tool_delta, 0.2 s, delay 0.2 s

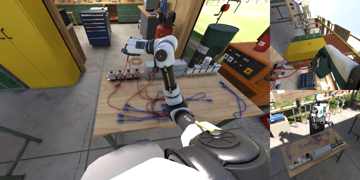R -40 259 497, -41 61 67, -89 -42 -17, 0, tips 18 39 107, 19 52 108, 7 45 63, -10 43 56, -22 41 51. Base. Head -22 48. Camera 635, 0 75 66, 100 0 0

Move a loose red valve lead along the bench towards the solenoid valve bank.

R572432488525524492500t501508495i502493495m500500500r500500500l500500500
